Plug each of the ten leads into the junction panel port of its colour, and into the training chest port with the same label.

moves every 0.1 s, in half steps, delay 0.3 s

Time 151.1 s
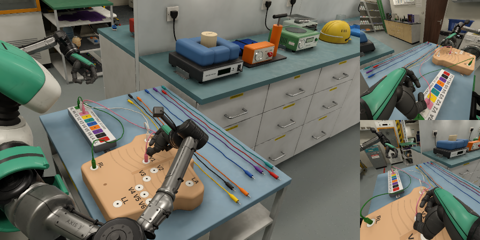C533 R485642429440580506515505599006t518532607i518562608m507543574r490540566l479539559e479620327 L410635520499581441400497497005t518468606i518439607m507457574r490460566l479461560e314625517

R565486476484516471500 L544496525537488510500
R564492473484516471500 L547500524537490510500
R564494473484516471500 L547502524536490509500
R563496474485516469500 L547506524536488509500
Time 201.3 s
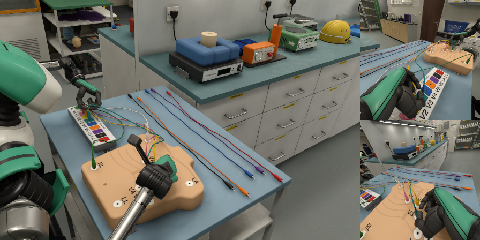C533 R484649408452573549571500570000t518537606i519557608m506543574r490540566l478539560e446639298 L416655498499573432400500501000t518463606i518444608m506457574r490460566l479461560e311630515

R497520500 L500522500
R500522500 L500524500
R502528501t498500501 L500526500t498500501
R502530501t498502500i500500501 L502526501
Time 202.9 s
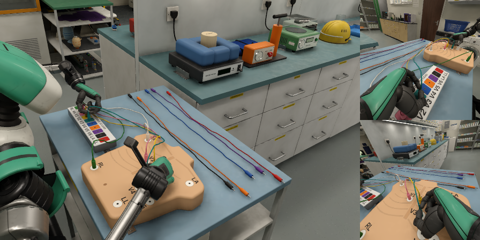C533 R482652410452573549571500570000t520537605i519558605m507543571r491540563l479539558e446638298 L416658495499573432400500501000t519464605i519442607m506457574r490460564l479461558e310630515

R544448477476502482500t498497501i499502502m500500502l500500501 L510444557530490510500i500501500
R560462496475502480500l500500501 L526454569535490510500
R573478519474504478500i500501501m500500501 L542466575536488512500
R581488532472504477500t499499501 L551474579536488512500
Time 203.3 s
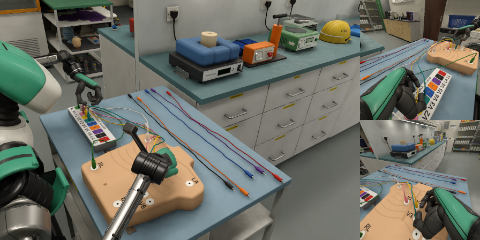C533 R487641406460582541573501569003t519534605i518560607m507543573r491540565l479539558e453634301 L417647503499582443400496496006t517468607i518438608m506456574r490460566l479461560e314628517

R583492539472504477500r500500501 L554478582535488510500
R584496541474504478500 L557480581535488510500e574476527
R582498540475504477500 L555484580537488510500e575474520
R582504537473504476500 L555492577539488511500e571476515
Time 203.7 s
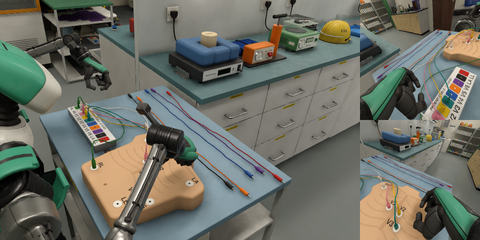C533 R501636408473593526574503567005t518533606i518561608m507543574r491540565l479539559e464626309 L424641518496593463401491487006t517468607i518438608m506456574r490460566l479461560e324626523

R577512537473504476500e537462564 L553502573537488510500e565480510
R573520536475504477500 L552510571537490510500e558480505
R570524536475504477500 L550518567537490510500e555486503
R567532534474504478500 L548526563537488510500
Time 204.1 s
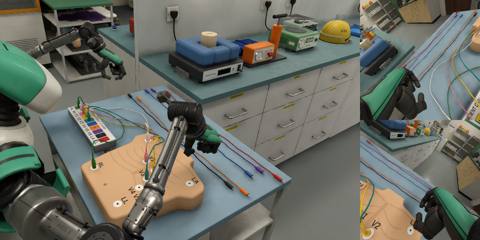C533 R520636416489599507577504564005t517532607i518562608m507543574r491540566l479539559e476618323 L436638536491599488404488475006t517468607i518438608m506456574r490460566l479461560e340621527

R565540533472502477500 L546538559537488510500
R562544533473502476500 L546546556537490510500
R559550531475504477500 L545550553537490510500
R558554530475504477500 L545554553537488510500
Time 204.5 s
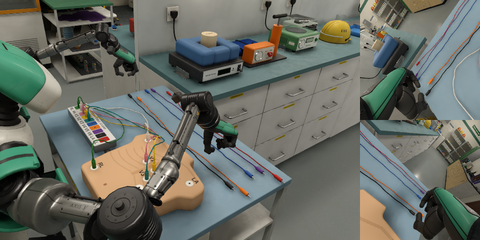C533 R535641423505599488579504561005t517532607i518562608m507543574r491540566l479539559e482611337 L446641551483598513407488464006t517468607i518438608m506456574r490460566l479461560e353617528

R558554530475502477500 L545556553535488510500
R556554531475502477500e510502571 L544558552535490510500
R553552529475502477500 L541556550535492510500e558510488
R545542523479502482500 L532546541529492508500
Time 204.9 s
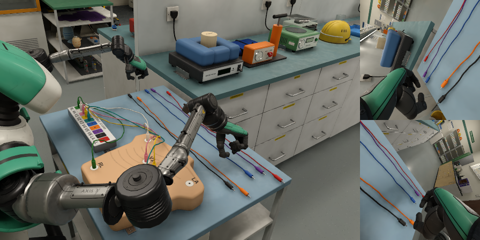C533 R551651430522592466581502558005t517532607i518562608m507543574r491540566l479539559e487611355 L457652566472588538412493452006t517468607i518438608m506456574r490460566l479461560e367619527

R534534515485502487500 L525532530524494505500
R517520507 L514520515515498503500
R506506502498500496500
R500500500
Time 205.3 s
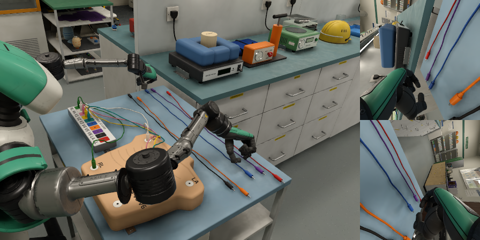C533 R561660435532582452582501557005t517532607i518562608m507543574r491540566l479539559e488612367 L464661575464577553416498446006t517468607i518438608m506456574r490460566l479461560e377621525

hold
hold
hold
hold
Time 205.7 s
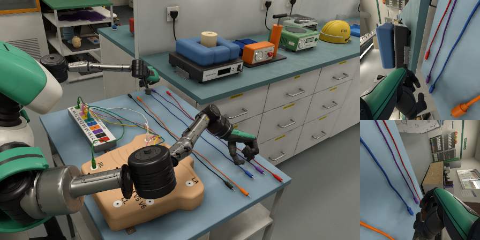C533 R563662436535579449583500556005t517532607i518562608m507543574r491540566l479539559e489614370 L466663578462573557417500445006t517468607i518438608m506456574r490460566l479461560e380622524

R501500498
hold
hold
hold
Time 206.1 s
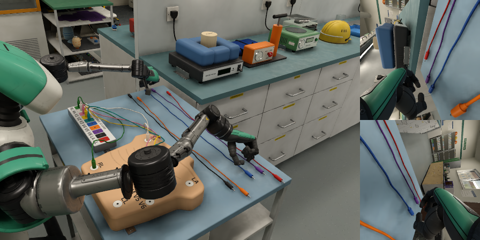C533 R563662436535579449583500556005t517532607i518562608m507543574r491540566l479539559e489614370 L466663578462573557416500445006t517468607i518438608m506456574r490460566l479461560e379622524

R501512498 L497518508
R504524495 L493536512
R505530494 L496538509
R505526494 L498526503
R505520494 L492514494
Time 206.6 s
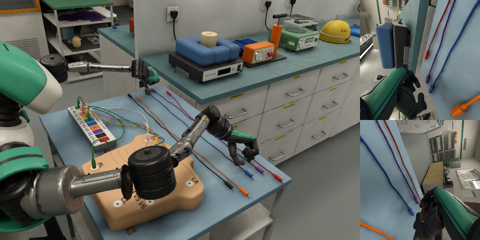C533 R564663435535579449583500556005t517532607i518562608m507543574r491540566l479539559e489614370 L466665578463573557416500445006t517468607i518438608m506456574r490460566l479461560e379623525

R505516494 L485508489500498500500
R503514492 L481506489500494500500
R504514491 L483508490500492500500
R506512492 L490512493500494500500
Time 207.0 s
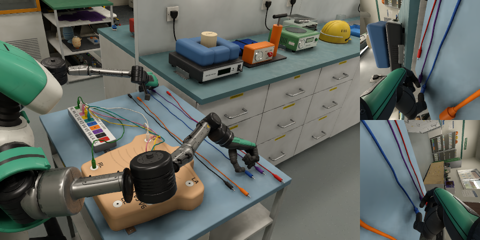C533 R565670434535579449583500556005t517532607i518562608m507543574r491540566l479539559e489617370 L464671579462573557417500445006t517468607i518438608m506456574r490460566l479461560e378626525

R505510494 L497514498500496500500
L500510500
R502506497
Lt501500500
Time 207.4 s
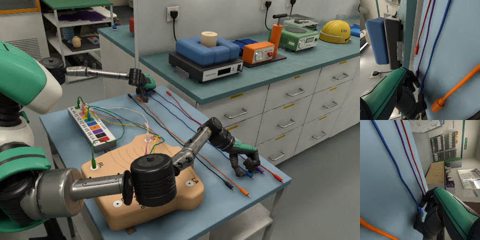C533 R566672433535579449583500556005t517532606i518561608m507543574r491540566l479539559e490618369 L461673577460573556419500441006t517468607i518438608m506456574r490460566l479461560e377626526

Rt501502500i500498500 Lt501498500i501503500
Rt500505500i500496500 Lt501495500i501505500
hold
Rt500501501i500496501 Li500505500
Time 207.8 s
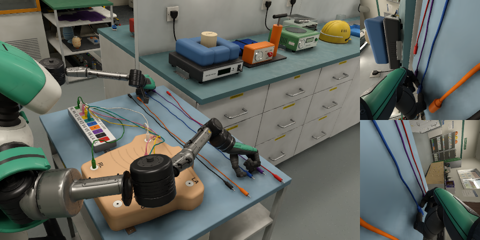C533 R566672432535579450583499556005t517533606i518561607m507543574r491540566l479539559e490618369 L461673577460573555420501441006t517468606i518438608m506456574r490460566l479461560e377627526

Rt501502498i500497499m500500499r499500499 Lt500501499i500502499
Rt502507496i502493496m500500497r500500497l500500498 Lt501496496i501507496m500500497r500499498l500500498
Rt502512493i502489493r500500497l501500497 Lt502490494i502511493r500500497
Rt502511494i502490494m500500497r500500497 Lt502489494i502511494m500500497r500500497l501500497
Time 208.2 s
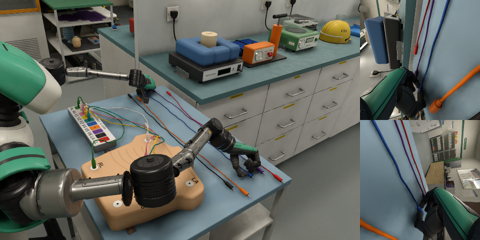C533 R566672432535579450583499556001t517535606i518558608m507543574r490540566l479539559e490618369 L461673577460573555420501441001t517465606i518441608m506456574r490460566l479461560e377627526

Rt502512493i502488494m500500497r500500497l501501497 Lt502488494i503512494m500500497r500500497
Rm500500497r500500497 Lm500500497r500500497l501499498
Rt502512494m500500497r500500497l500500498 Li500512494m500500497r500500497l500500498
Rm500500497r500500497l500500498 L500516497498500503500m500500497r500500497l500500498
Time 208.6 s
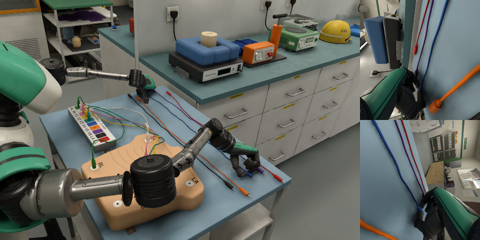C533 R566672432535579449583499556000t517536606i518559607m507543570r490540563l479539556e490619369 L461673577460573555420501441001t517465605i519442607m507456571r490460563l479461557e377627526

hold
Rm500500497r500501498l500501498 L500506503m500500497r500499497l500499498
R500502500 L502502501
R495482504 L502482497497500500500
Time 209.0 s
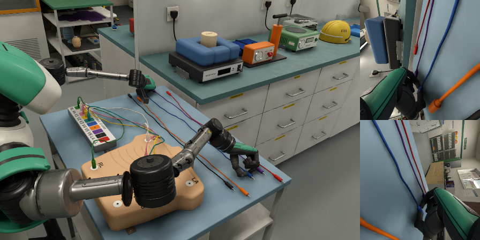C533 R566672432535579449583499556000t517536606i518558607m507543566r491540559l479540553e490619369 L461673576460573555420501440001t517465606i518443607m507456567r490460559l479460554e377627526

R490458507500500503500m500501499r499501499l500501499e495478496 L503460490496500499500t503487493m500499498r499499499l500499498e494476498
R484440505505500504500t501510494i502490494e495470494 L500440483497502498500t502488494i502509495
R477436501505500504500t501506497i501494497m500501499r499501499e494470488 L496434475496502499500t501493496i501506497m500499498
R472434494505498504500t501505497i501495497m500501499r500501499 L494432468493502500500t501494497i501505498r500499499
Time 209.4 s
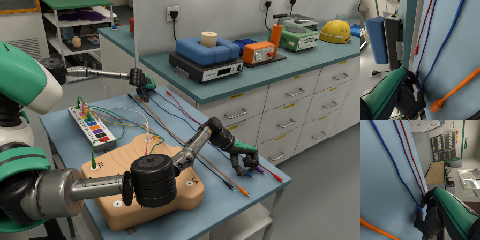C533 R566670433535579449583500556000t517535606i518558607m507543564r491541557l479541552e490618369 L462671576460574554420499440001t517465606i519443607m507456564r490459557l479459552e377626526

R468430489505498506500 L493428462491502499500
R463426483507500508500t500506497r500501499 L487422456491502496500r500499499
R457422478508500506500t500507496i501493497 L482420450490504497500
R452422475508500506500t500506497i501495498 L477420446488504496500i500505497
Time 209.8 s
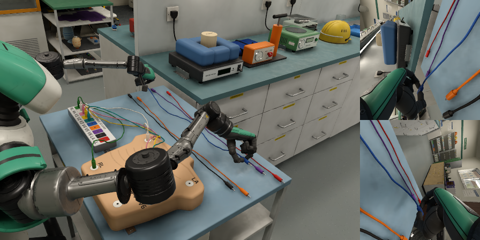C533 R560656433533582453582500557001t518535606i518558607m507545563r490542556l478542551e488612365 L461657570461577552419498442001t518465606i519443608m507455562r490458556l478459551e375620526

R450428471509498509500t501507496i501493496e486474455 L476424445486504495500t501492496i501507496e480468500
R443436466511498513500t501509496i502492496e483480448 L468432442484504495500t501491496i501508496
R435442460513500512500t501510495i502491495e482488443 L460440436481506496500t501490495i501509495
R429452455515500513500t501511494i502490494e482498437 L452450433479506495500t501488494i501510494
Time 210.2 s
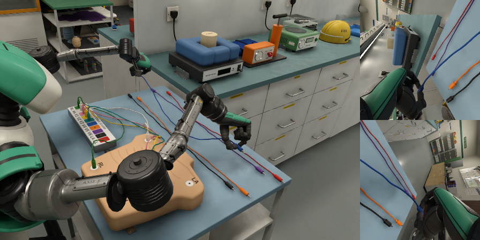C533 R551640428529586458582500558001t517535606i518558607m507545562r490543556l478542551e486607356 L457640559465582546417496444001t518465606i519443608m507455562r490457556l478459551e371615526

R425460453517498515500t502512493i502489493e480506433 L446460431478506493500t501487493i502511493
R423468449515498516500e478514432 L441468432476508492500
R422476448515498516500t501513493i501488493e475518432 L439476431475508494500t502486493i503513493
R422482448517498517500 L438482430475508494500
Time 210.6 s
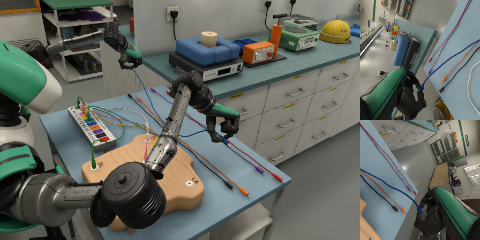C533 R536628420522592468581501559001t517535606i519558607m507545562r490543556l478542551e482604344 L449628545471589536414493449001t518465606i518443608m507455562r490457556l478459551e363610526

R420486447519498519500 L438486430473508493500
R423492449520498520500 L444490431469508492500
R428496452522498521500 L451494435469510492500
R439504458523498522500 L459500440467510491500
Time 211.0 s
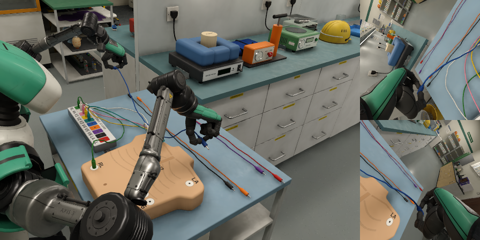C533 R517623408510598483579502561001t517536606i518558608m507545562r490543556l478542551e475610325 L434623527479596520410489457001t518465607i518443608m507455562r490457556l478459551e349612527

R447510464523498522500 L469506448467510491500
R455514470522498521500 L480510453467510491500
R462520474522496521500 L488514459467510491500
R470524480522496521500t502511494i502489493 L494518464467510491500
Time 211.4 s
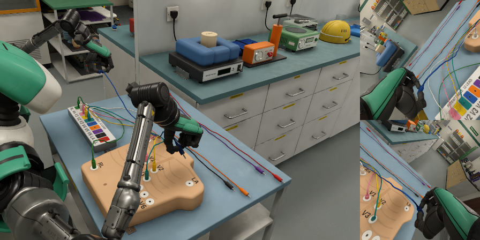C533 R504623400499600498578502563001t517536606i518558608m507545562r490543556l478542551e470617316 L426622515486599501407487466001t518465607i518443608m507455562r490457556l478459551e341615527

R475526484525498520500t503509495i502490494 L499520467467510491500
R478530486525498520500t502505498i501494497 L504522471468510489500t500488493i502511494
R482532487523496519500e459548478 L506524472470510490500t500489493i502510494
R482532487523496519500t500506497e461550482 L506524472470510490500t500491495i502508495
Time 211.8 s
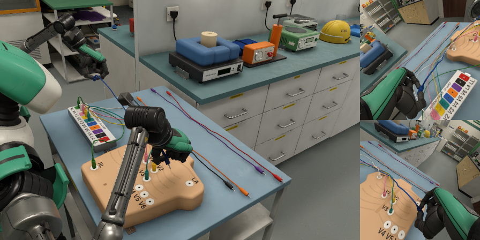C533 R495629395482597517576503565001t517536606i518558608m507545562r490543556l478542551e459629305 L424626504493597476403487477001t518465607i518443608m507455562r490457556l478459551e332620525

R481530489523498519500 L506524472468510489500t500493496i501506496
R481530491523498519500 L501522471470510490500
R480530493521496518500 L495522469470510490500t500492496i501507496
R477530501521496518500 L485522467470510490500t500494497i501506497
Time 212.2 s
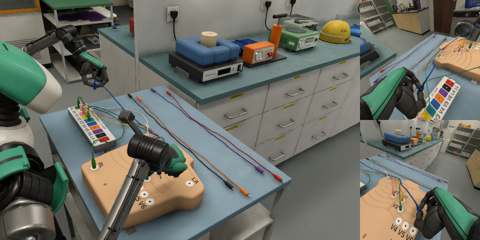C533 R491635393470590531574502567001t518535607i518558608m507545562r490543556l478542551e453637301 L425631498497591458401490486001t518465607i519443608m507455562r490457556l478459551e328623524

R477530508520498520500 L472526467471510492500t501493496i502507496
R475528517518498516500 L469542475476508492500
R472526524515498511500 L473560483480506493500t501492496i501508496
R474524526510498510500 L488568493486504495500t500493496i500507496
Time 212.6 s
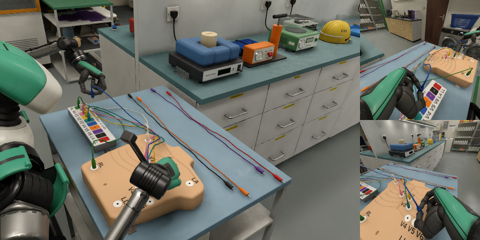C533 R486641393457579544573501569001t518535607i518558608m507545562r490543556l478542551e443645298 L423635490499579439400495495001t517465606i518442608m507455562r490457556l478459551e322626522

R478522523507500508500e489516502 L499568502490504497500t501494497i501506497
R479520522505500504500e490514500 L508560506t501493496i502507496
R479516522503500502500 L510546507496502499500t501492496i502509495
R485510514 L506526505t501493497i501507496
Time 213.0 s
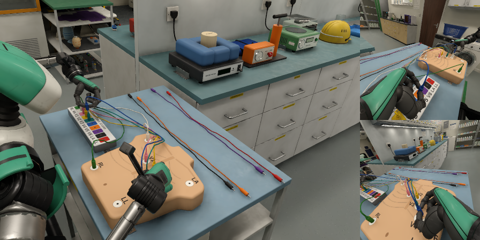C533 R480646399450570551571501570001t518535607i518558608m507545562r490543556l478542551e438648297 L419647487500570429400499500001t517465606i518442608m507455562r490457556l478459551e312628516

L502508501
R498500499 Lt501492496i501508495m500500501
Lt501490495i501510495
Lt501488494i501512494
